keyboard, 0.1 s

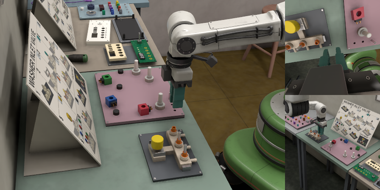R 109 648 959, 0 100 0, -21 0 98, 19. Base. Camera 744, 1 55 84, 100 -2 0

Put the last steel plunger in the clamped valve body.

> a1 f2 w23
